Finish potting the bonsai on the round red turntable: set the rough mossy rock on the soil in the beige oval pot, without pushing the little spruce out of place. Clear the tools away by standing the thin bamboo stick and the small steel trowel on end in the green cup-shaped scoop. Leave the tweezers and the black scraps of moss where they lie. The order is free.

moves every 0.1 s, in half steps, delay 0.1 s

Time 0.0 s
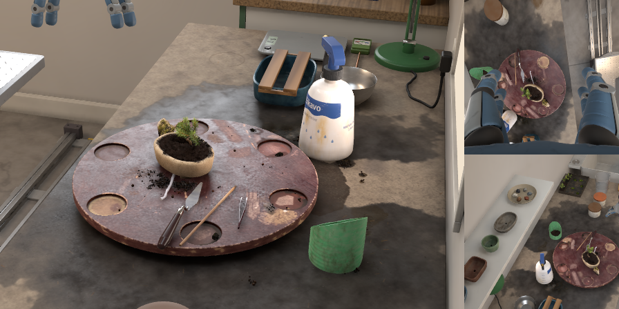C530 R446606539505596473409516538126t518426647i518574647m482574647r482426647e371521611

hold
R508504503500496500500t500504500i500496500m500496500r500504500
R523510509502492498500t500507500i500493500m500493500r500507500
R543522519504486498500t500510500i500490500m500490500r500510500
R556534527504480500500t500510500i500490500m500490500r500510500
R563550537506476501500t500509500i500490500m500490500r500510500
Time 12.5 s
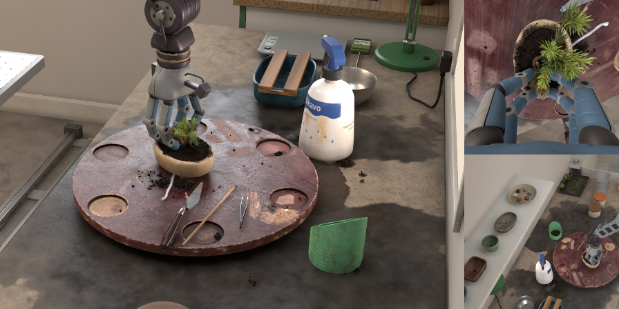C530 R479674568500600499431499427016t519483646i518515646m482515645r482489646e420542593

hold
hold
hold
hold
hold
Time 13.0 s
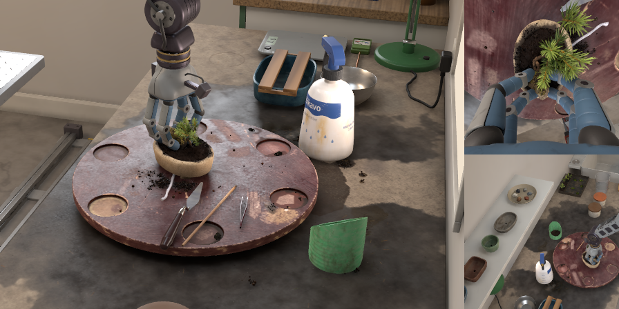C530 R479674568500600499431499427016t519483646i518515646m482515645r482489646e420542593

hold
hold
hold
hold
hold
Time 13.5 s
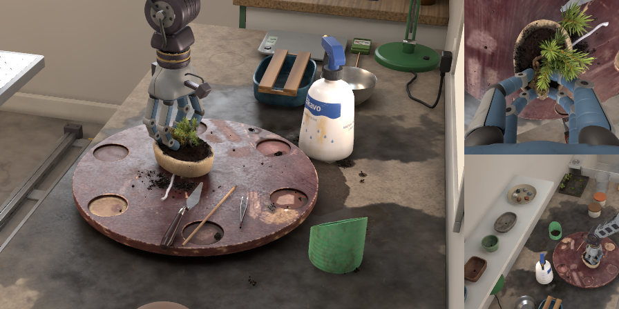C530 R479674568500600499431499427016t519483646i518515646m482515645r482489646e420542593

hold
hold
hold
hold
hold
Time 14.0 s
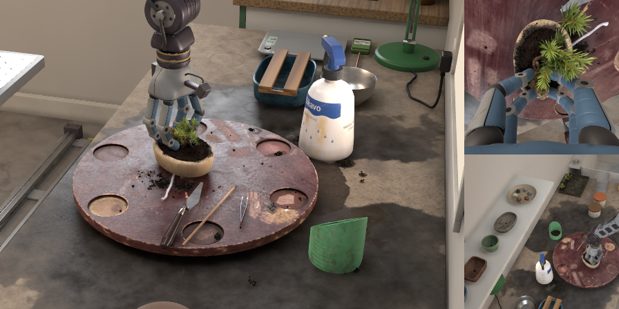C530 R479674568500600499431499427016t519483646i518515646m482515645r482489646e420542593

hold
hold
hold
hold
hold
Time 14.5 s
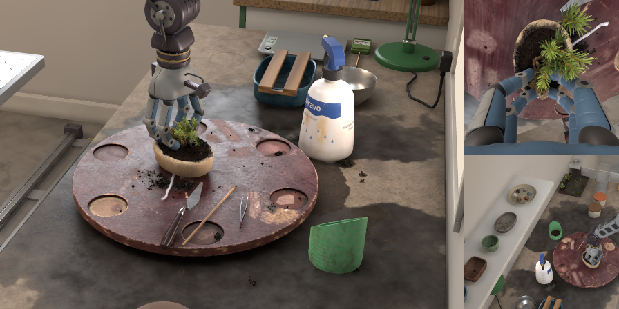C530 R479674568500600499431499427016t519483646i518515646m482515645r482489646e420542593

hold
hold
hold
hold
R498502500m500482493
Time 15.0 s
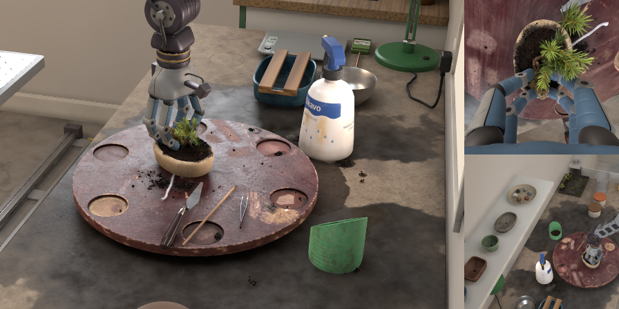C530 R479674568500600499431499427016t519483646i518515646m482515645r482489646e420542593

R498500500t500510496i500485494m500485495r500514494
R498498500t500503498i500496498m500496498r500502498
R498496500t500499501i500502501m500502501r500494501
R500492500t500495501i500508501m500507501r500489501
R500486500t499498501i500506501m500505501r500491501
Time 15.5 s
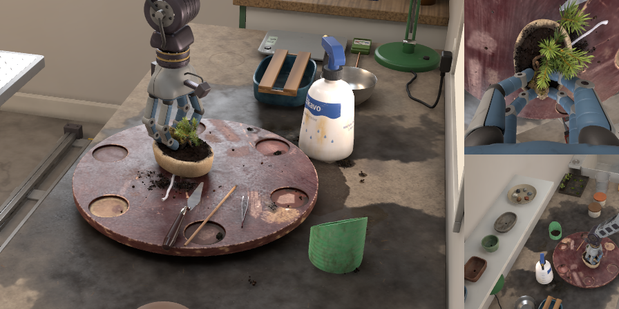C530 R479673568500600499431500427018t519482646i518516646m482516646r482487646e419542593

R500480500t499495500i500507501m500507501r500491501
R500474502t500494500i500507500m500507500r500492500
R497464504t500493500i500507500m500507500r500493500
R491454511
R484442518m500503500
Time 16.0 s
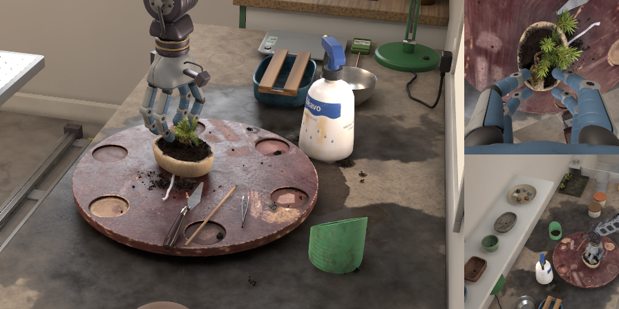C530 R478667568500600499431500428036t518474647i518526647m482526647r482474647e416539595

R479434523
R477432523
R481436523
R486450516
R491466509
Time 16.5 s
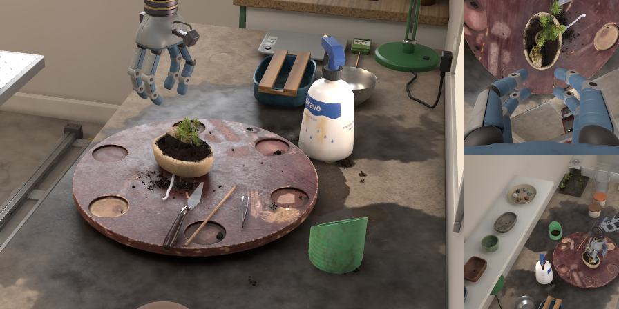C530 R473650574500600499431500428041t518472647i518528647m482528647r482471647e403530602

R497482504
hold
R500500500
hold
hold
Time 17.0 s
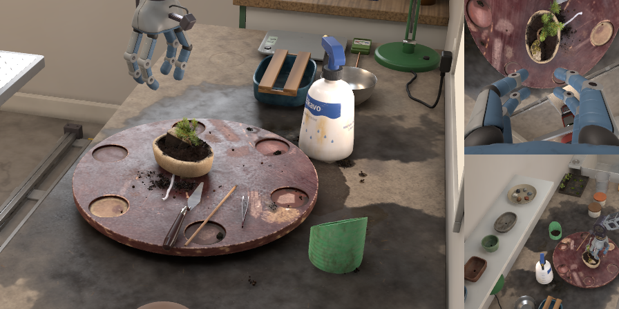C530 R472645575500600500431500427041t518472647i518529647m482528647r482471647e400529603

hold
hold
hold
hold
hold
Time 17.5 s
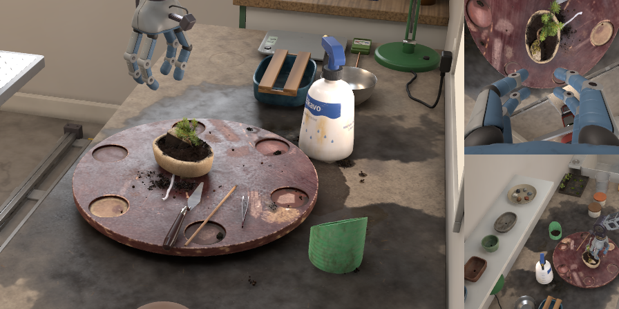C530 R472645575500600500431500427041t518472647i518529647m482528647r482471647e400529603

hold
hold
hold
hold
Rt500496501i500504501m500504501r500496501
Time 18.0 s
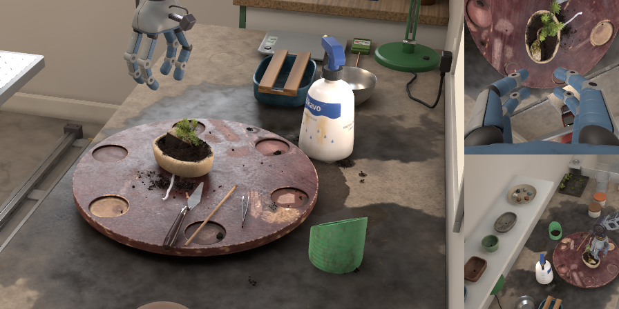C530 R472646575500600500431500427041t518472647i518529647m482528647r482471647e400529603

Rt500484503i500516503m500516503r500484503
Rt500471503i500532503m500532503r500468503
Rt500462499i500539499m500536500r500461499
Ri500531496m500531496r500469496
Rt500483497i500517496m500518496r500483496
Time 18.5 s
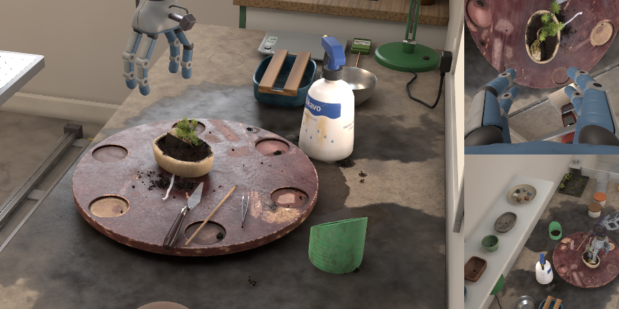C530 R472646575500600500431500427097t518444650i518557651m482556650r482443651e400529603

Rt500492498
hold
hold
Rt500501500
Rt500501500
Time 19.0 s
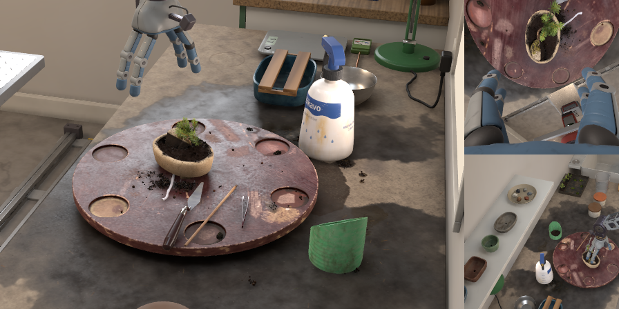C530 R472646575500600500431500427126t518425647i518573647m482574647r482427647e400529603

hold
hold
hold
hold
hold
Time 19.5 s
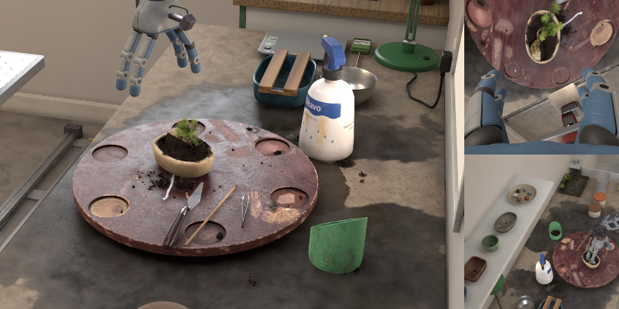C530 R472646575500600500431500427126t518426647i518573647m482574647r482427647e400529603

R505498493500494500500t500501500i500499500m500499500r500501500
R510494487500486498500t500504500i500496500m500496500r500504500
R517490478500476498500t500507500i500493500m500492500r500507500
R523486473500470496500t500510500i500490500m500490500r500509500
R526488469500466496500t500510500i500490500m500490500r500510500
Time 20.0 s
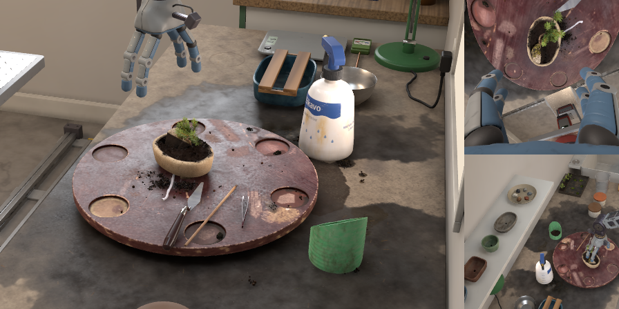C530 R474644572501600499439500421123t518430647i518569647m482569647r482431647e401529602

R522486467500464498500t500509500i500489500m500490500r500511500
R522490465498462498500t500506500i500489500m500489500r500511500
R522490465498462496500t500505500i500489500m500489500r500511500
R520494463500462498500t500505500i500489500m500489500r500511500
R516496464500462498500t500507499i500489496m500489497r500511497
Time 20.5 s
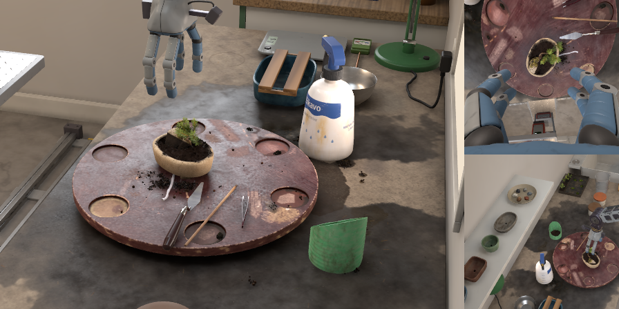C530 R481641563504600499469501405094t518443647i518553647m482553647r482447647e404531598

R516498466500462498500t500508500i500489493m500489493r500511493
R514498466498462498500t500508500i500489489m500489489r500511489
R514500464498462500500t500509497i500490487m500490486r500510486
R512502466500462500500t500509493i500490490m500490490r500510490
R510508467500462500500t500509490i500490494m500490494r500510494
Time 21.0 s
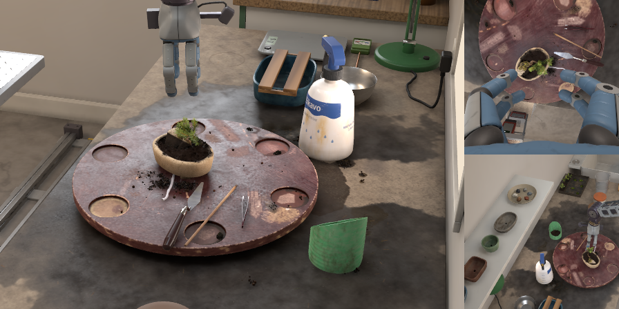C530 R485640554505600500504500400064t518455646i518535636m482535636r482465636e408534593

R508506467500462498500t500509488i500491498m500491498r500509498
R508508465500462500500t500509490i500497500m500496500r500503500
R504510465500462500500t500509494i500497500m500496500r500504500
R504514467500462500500t500507497m500498500r500502500
R504512467500462500500t500506499
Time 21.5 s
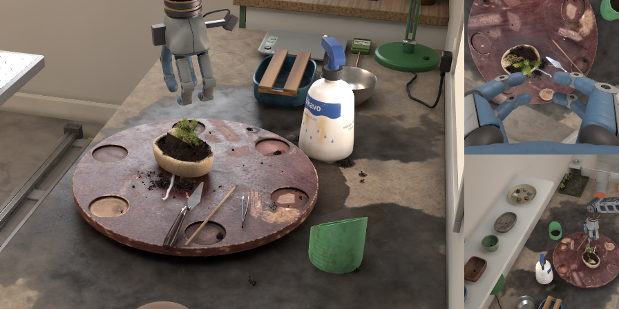C530 R487642544505600503539501408039t518470631i518525631m482525631r482475631e411538587

R504514467502462500500t500495503i500498500m500498500r500502500
R502516468502462500500t500503500i500499500m500499500r500501500
R500516468502462500500m500500501
R500516468502462500500m500501500r500499500
R500516468502462498500
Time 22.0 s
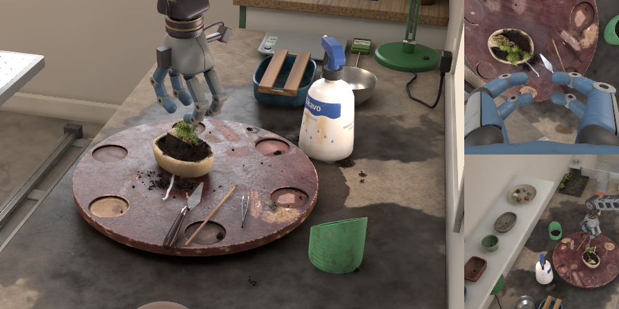C530 R488646536504600506569501428032t518475631i518523630m482522631r482478631e415543581

R500518466502462498500
R498520468502462498500
R499528472502462498500
R500550480502464498500
R505576491502468498500
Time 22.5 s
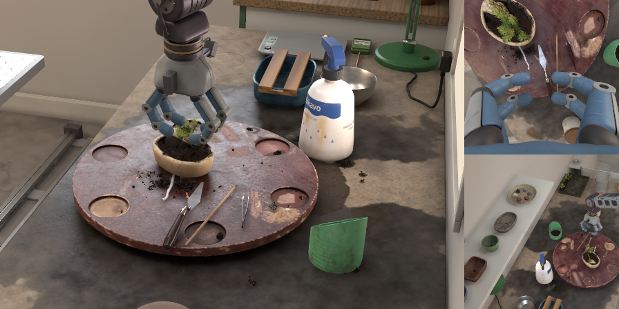C530 R487652527503600509590501457030t518477630i518523630m482523631r482477631e418549574

R507586507502478498500
R504582518500488498500
R504564520
R502542516
R501520508500500500500
